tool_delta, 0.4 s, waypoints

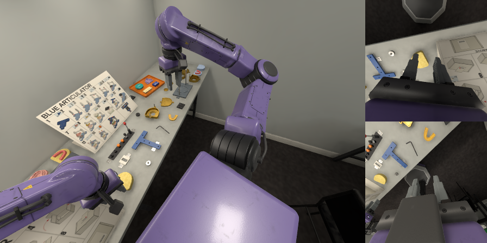R -38 322 457, -1 100 0, 81 0 59, 35. L -234 494 65, 0 100 -1, -69 -1 -72, 37. Base. Head -53 52. Camera 673, 0 79 62, 100 0 0

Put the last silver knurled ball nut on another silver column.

R500500500500500500500 L426359589501499461500 B500500500
